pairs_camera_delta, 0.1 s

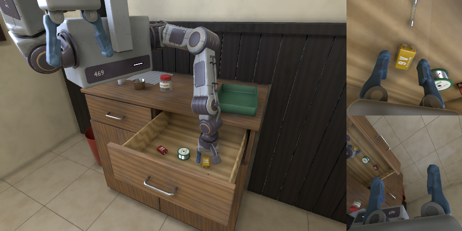R -148 -100 318, 2 88 48, -71 35 -61, 72. L 129 170 757, 3 80 60, -99 -4 10, 45. Base. Camera 548, -2 -87 -48

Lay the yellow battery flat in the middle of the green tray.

R: position x=+0 y=+0 z=+0 | L: position x=+1 y=+10 z=+9 rotation rx=-0.2 ry=+0.1 rz=-0.1 | base forward=+0 left=+0 turn_left=+0.0
